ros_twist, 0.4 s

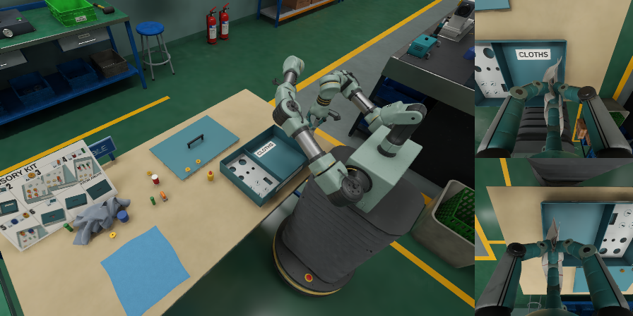R 352 -59 261, 0 0 -100, 49 87 0, 1, tips 0 -10 143, 6 5 143, -8 3 144. L 539 -59 261, -2 0 -100, 50 -87 -1, 1, tips 0 7 145, 8 -8 144, -6 -4 146. Base. Camera -1 855 1062, 43 -47 -77, -69 -72 5

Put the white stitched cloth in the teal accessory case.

right_twist: {linear: {x: 0.003, y: -0.008, z: -0.090}, angular: {x: 0.00, y: 0.00, z: 0.00}}
right_gripper: {position: 0.023}
right_thumb: {thumb_x: 0.000, thumb_y: 0.000, thumb_z: 0.000}
right_index: {index_x: 0.000, index_y: 0.000, index_z: 0.000}
right_middle: {middle_x: 0.000, middle_y: 0.000, middle_z: 0.000}
left_twist: {linear: {x: 0.001, y: -0.009, z: -0.088}, angular: {x: 0.00, y: 0.00, z: 0.00}}
left_gripper: {position: 0.033}
left_thumb: {thumb_x: 0.000, thumb_y: 0.000, thumb_z: 0.000}
left_index: {index_x: 0.000, index_y: 0.000, index_z: 0.000}
left_middle: {middle_x: 0.000, middle_y: 0.000, middle_z: 0.000}
cmd_vel: {linear: {x: 0.000, y: 0.000}, angular: {z: 0.000}}
